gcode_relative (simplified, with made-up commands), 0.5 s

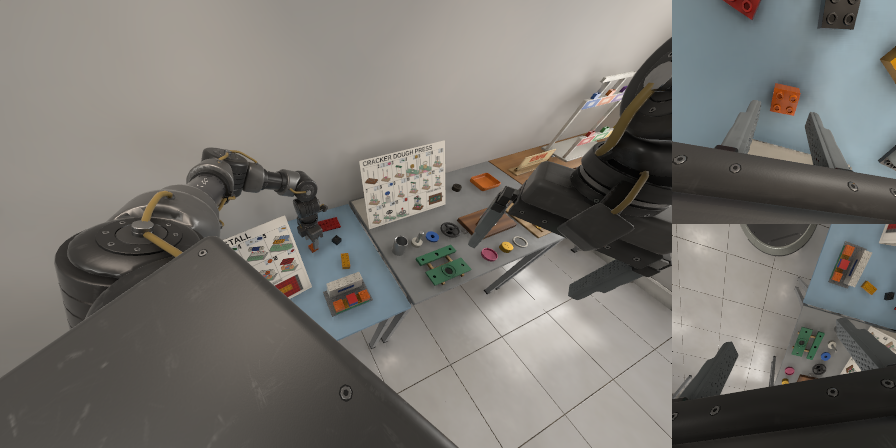R 383 -50 550, 0 0 -100, 0 100 0, 110. L 467 461 55, 0 0 -100, -25 -97 0, 50. Base. Camera 111 48 806, 50 40 -77, 62 -78 0

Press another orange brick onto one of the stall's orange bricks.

T2 G91 G1 X2.8 Y-1.1 Z-15.3
